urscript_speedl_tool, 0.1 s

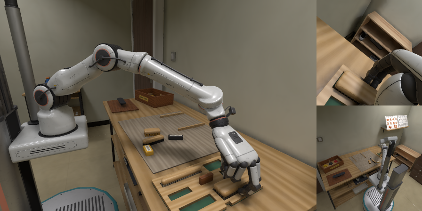R 267 404 449, 0 100 1, 47 1 -88, 45, tips 21 33 177, 34 100 178, 9 99 178, -14 61 79, -31 60 72. Base. Camera 440, 0 29 96, 100 -1 0

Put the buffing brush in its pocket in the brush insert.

speedl(in_tool([0.000, 0.000, 0.000, 0.00, 0.00, 0.00]), a=5)
rq_move(166)
set_thumb([-0.002, -0.010, 0.001])
set_index([0.000, 0.012, 0.001])
set_middle([0.000, 0.012, 0.000])
set_ring([0.000, 0.000, 0.000])
set_little([0.000, 0.000, 0.000])
set_base([0.000, 0.000, 0.00])
